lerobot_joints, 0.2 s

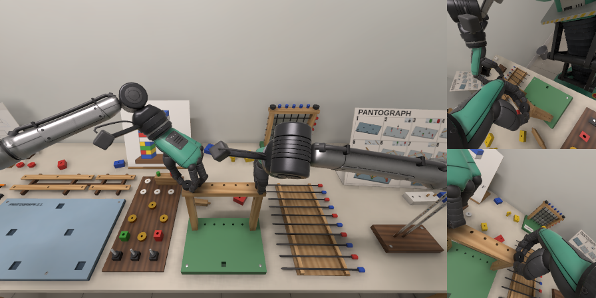R joints 80 46 -80 131 45 -95 86, 422 -91 993, 0 -1 -100, 99 -12 0, 19, tips 15 29 124, 24 63 125, 6 63 125, -10 43 56, -22 42 51. L joints 76 47 -71 100 111 -80 -62, 423 89 995, 1 0 -100, 38 93 0, 19, tips 14 -30 124, 24 -64 126, 6 -63 125, -11 -43 56, -22 -42 51. Torso joints 290. Base. Head 0 35. Camera 123 0 1355, 77 0 -64, 0 -100 0
{"right_j1.pos": 79.7, "right_j2.pos": 46.4, "right_j3.pos": -79.9, "right_j4.pos": 131.1, "right_j5.pos": 44.7, "right_j6.pos": -95.3, "right_j7.pos": 86.2, "right_grip.pos": 20, "right_thumb_x.pos": 14.9, "right_thumb_y.pos": 29.0, "right_thumb_z.pos": 124.2, "right_index_x.pos": 23.6, "right_index_y.pos": 63.0, "right_index_z.pos": 125.4, "right_middle_x.pos": 5.6, "right_middle_y.pos": 63.3, "right_middle_z.pos": 125.5, "right_ring_x.pos": -10.3, "right_ring_y.pos": 43.2, "right_ring_z.pos": 55.9, "right_little_x.pos": -22.0, "right_little_y.pos": 41.7, "right_little_z.pos": 50.7, "left_j1.pos": 76.4, "left_j2.pos": 46.7, "left_j3.pos": -70.7, "left_j4.pos": 100.2, "left_j5.pos": 111.1, "left_j6.pos": -79.7, "left_j7.pos": -62.5, "left_grip.pos": 20, "left_thumb_x.pos": 14.4, "left_thumb_y.pos": -29.5, "left_thumb_z.pos": 124.2, "left_index_x.pos": 24.0, "left_index_y.pos": -64.5, "left_index_z.pos": 125.5, "left_middle_x.pos": 6.0, "left_middle_y.pos": -63.1, "left_middle_z.pos": 125.0, "left_ring_x.pos": -10.6, "left_ring_y.pos": -43.2, "left_ring_z.pos": 55.6, "left_little_x.pos": -22.1, "left_little_y.pos": -42.0, "left_little_z.pos": 50.6, "t1.pos": 289.9, "forward.pos": 0.0, "left.pos": 0.0, "turn_left.pos": 0.0, "pan.pos": 0.0, "tilt.pos": 35.4}

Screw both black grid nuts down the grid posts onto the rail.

{"right_j1.pos": 79.3, "right_j2.pos": 54.6, "right_j3.pos": -78.7, "right_j4.pos": 132.7, "right_j5.pos": 49.6, "right_j6.pos": -78.3, "right_j7.pos": 64.6, "right_grip.pos": 22, "right_thumb_x.pos": 15.1, "right_thumb_y.pos": 27.6, "right_thumb_z.pos": 124.2, "right_index_x.pos": 23.7, "right_index_y.pos": 65.0, "right_index_z.pos": 125.4, "right_middle_x.pos": 5.6, "right_middle_y.pos": 64.4, "right_middle_z.pos": 125.2, "right_ring_x.pos": -10.8, "right_ring_y.pos": 43.7, "right_ring_z.pos": 55.4, "right_little_x.pos": -21.6, "right_little_y.pos": 41.7, "right_little_z.pos": 50.6, "left_j1.pos": 75.3, "left_j2.pos": 54.0, "left_j3.pos": -70.7, "left_j4.pos": 110.8, "left_j5.pos": 102.2, "left_j6.pos": -66.8, "left_j7.pos": -38.0, "left_grip.pos": 22, "left_thumb_x.pos": 14.3, "left_thumb_y.pos": -29.5, "left_thumb_z.pos": 124.0, "left_index_x.pos": 24.0, "left_index_y.pos": -67.0, "left_index_z.pos": 125.5, "left_middle_x.pos": 6.0, "left_middle_y.pos": -65.6, "left_middle_z.pos": 124.9, "left_ring_x.pos": -10.8, "left_ring_y.pos": -43.5, "left_ring_z.pos": 55.4, "left_little_x.pos": -21.4, "left_little_y.pos": -41.2, "left_little_z.pos": 51.4, "t1.pos": 290.0, "forward.pos": -0.1, "left.pos": 0.0, "turn_left.pos": 0.0, "pan.pos": -0.1, "tilt.pos": 35.4}
